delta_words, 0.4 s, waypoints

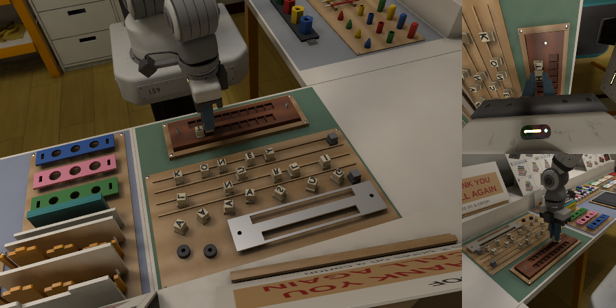R -77 494 521, 0 100 0, -27 0 96, 14. Camera 1349, -5 75 66, 100 6 0

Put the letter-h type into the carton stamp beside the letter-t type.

R down 11 tipaway 0 close 14
